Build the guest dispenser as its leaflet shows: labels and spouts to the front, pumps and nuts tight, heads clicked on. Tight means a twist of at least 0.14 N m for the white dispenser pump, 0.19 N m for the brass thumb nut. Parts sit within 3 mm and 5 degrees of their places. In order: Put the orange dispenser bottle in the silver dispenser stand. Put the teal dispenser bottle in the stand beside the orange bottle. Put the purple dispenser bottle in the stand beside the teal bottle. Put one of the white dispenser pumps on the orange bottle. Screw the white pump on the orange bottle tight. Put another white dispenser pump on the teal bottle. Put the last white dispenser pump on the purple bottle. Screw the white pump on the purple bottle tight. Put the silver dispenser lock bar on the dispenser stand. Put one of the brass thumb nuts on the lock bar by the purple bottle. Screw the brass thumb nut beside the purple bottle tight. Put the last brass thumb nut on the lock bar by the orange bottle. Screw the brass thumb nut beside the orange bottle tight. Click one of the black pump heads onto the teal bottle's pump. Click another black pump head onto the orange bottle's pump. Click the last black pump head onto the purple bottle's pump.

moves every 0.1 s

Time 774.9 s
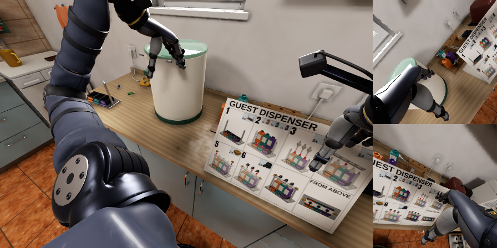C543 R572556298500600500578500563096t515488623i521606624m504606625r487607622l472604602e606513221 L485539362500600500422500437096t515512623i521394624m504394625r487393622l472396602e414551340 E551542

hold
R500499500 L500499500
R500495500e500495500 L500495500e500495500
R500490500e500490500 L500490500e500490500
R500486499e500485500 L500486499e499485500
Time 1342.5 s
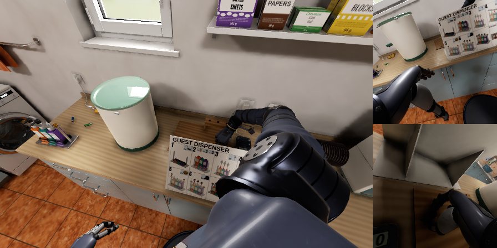C547 R555684376500600500424500435035t515522624i524571625m507571625r490540566l479539559e578583338 L434655257533594507493510401096t515512623i521394624m504394625r487393622l472396602e457626166 E456547

hold
hold
hold
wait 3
R501500500
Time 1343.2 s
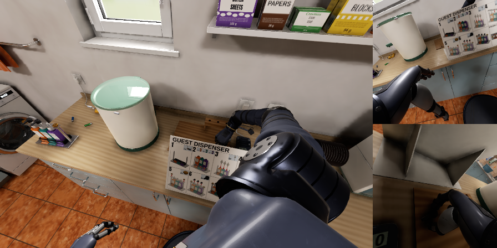C547 R555684377500600500424500435035t515522624i524571625m507571625r490540566l479539559e577584339 L434655257533594507493510401096t515512623i521394624m504394625r487393622l472396602e457626166 E456547

hold
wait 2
Rt500508500i500491500m499492500
Rt500512500i500488500m499488500
Rt500504500i499497500m500498500
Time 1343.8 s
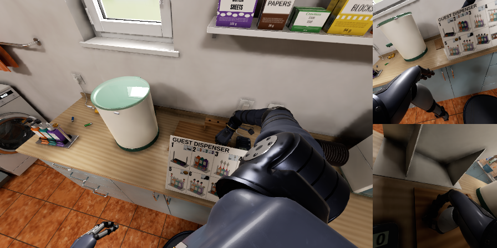C547 R555684377500600500424500435026t515526624i524567626m506567625r490540566l479539559e577584339 L434655257533594507493510401096t515512623i521394624m504394625r487393622l472396602e457626166 E456547

Rt501507499i499497499m500498499r500500499l500500499
Rt501513496i499495498m500495498r500500497l500500497
Rt502519494i499490497m500490497
Rt501514495i499492497m500493497r500500497l501500497
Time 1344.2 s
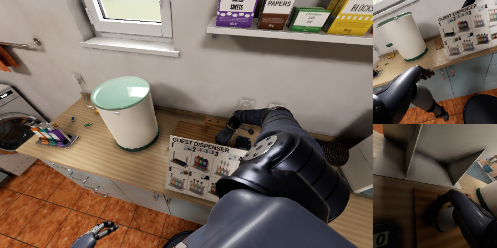C547 R555684377500600500424500435016t515532624i524563625m506564625r490540563l479539557e577584339 L434655257533594507493510401096t515512623i521394624m504394625r487393622l472396602e457626166 E456547

Rt501514496i498491498m500492497r500500497l501501498
Rr500500497l501501498
Rr500500497l500500498
Rr500500497l500500498
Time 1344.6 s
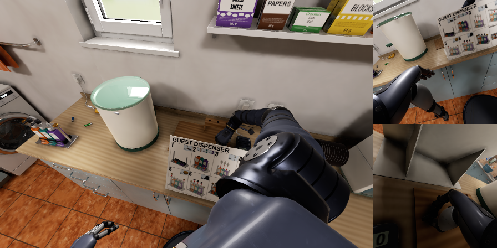C547 R555684377500600500424500435016t515531624i523562626m507563625r490540560l479540554e577584339 L434655257533594507493510401096t515512623i521394624m504394625r487393622l472396602e457626166 E456547

R500494500
R499484500500501500500t502515495r500501498l500501498
R496474504500505500500
R490467508500511500500
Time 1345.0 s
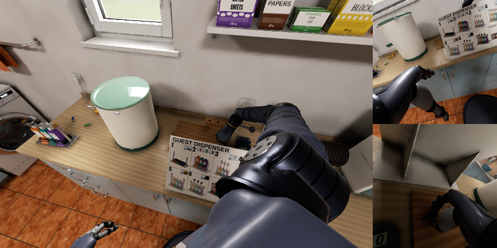C547 R555678377500600500422500437016t515531624i523562626m507563625r491541557l479541552e581578338 L434655257533594507493510401096t515512623i521394624m504394625r487393622l472396602e457626166 E456547

R482461512500516500500r499501499l500501499e515467502
R475455516500520500500
R470450518500522501500
R467449519500522501500t501516495i499492497m499492497r500502499
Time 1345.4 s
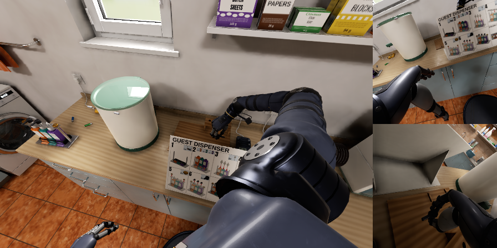C547 R544659384500600500408500462016t515532624i523562626m507563625r490541557l478542551e588564338 L434655257533594507493510401096t515512623i521394624m504394625r487393622l472396602e457626166 E456547

R465448519500522500500
R464449518500523500500t502517495i499491497
R465451518500523501500
R466454517500521501500t502518494m500491496
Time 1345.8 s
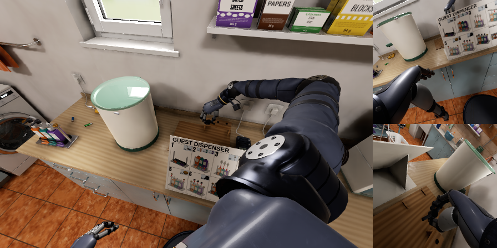C547 R529637392500600500400500495016t515532624i524562625m506563625r490543556l478542551e591555337 L434655257533594507493510401096t515512623i521394624m504394625r487393622l472396602e457626166 E456547

R468456517500520501500
R469458517500520501500
R470459517500519500500
R470459517500519500500
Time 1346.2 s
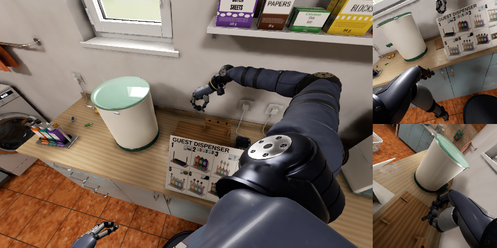C547 R515618400500600500403500524016t515532624i524562625m506563625r490543556l478542551e590554338 L434655257533594507493510401096t515512623i521394624m504394625r487393622l472396602e457626166 E456547

R469457519500521500500
R468455521500522500500
R467453523500523500500
R468453526500523500500e465508521
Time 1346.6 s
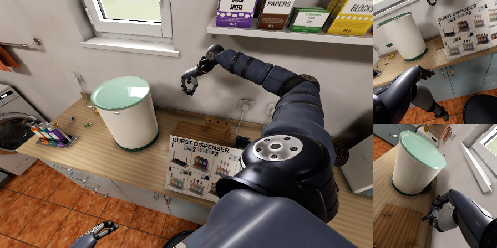C547 R502598409500600500416500554016t515532624i524562625m506563625r490543556l478542551e581559344 L434655257533594507493510401096t515512623i521394624m504394625r487393622l472396602e457626166 E456547

R472457526500522500500e462502521
R478463524500519500500
R500500501500501500500
hold
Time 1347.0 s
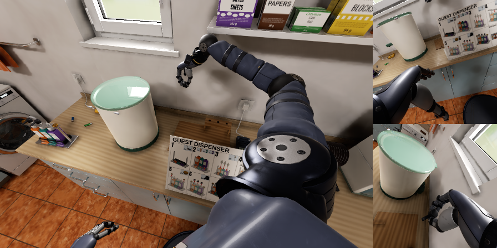C547 R498593412500600500422501562016t515532624i524562625m506563625r490543556l478542551e576559347 L434655257533594507493510401096t515512623i521394624m504394625r487393622l472396602e457626166 E456547

hold
hold
hold
R492502494500503500500
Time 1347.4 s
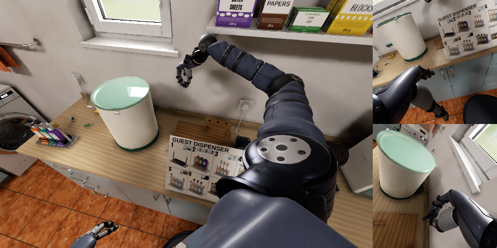C547 R497593412500600499423501564016t515532624i524562625m506563625r490543556l478542551e575559348 L434654257533594507493510401096t515512623i521394624m504394625r487393622l472396602e457626166 E456547

R485505487500506500500
R479506481500509500500
R476499478500512500500
R474488477500513500500
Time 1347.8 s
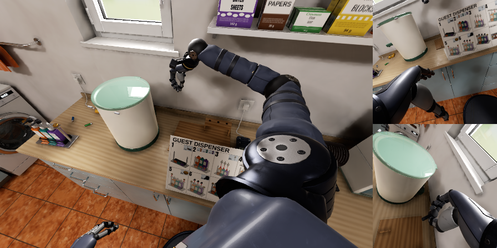C547 R488593404500600500433501575016t515532624i524562625m506563625r490543556l478542551e574561348 L434655257533594507493510401096t515512623i521394624m504394625r487393622l472396602e457626166 E456547

R474477477500513500500
R473473475500514500500
R471474475500514500500
R472480476500513500500
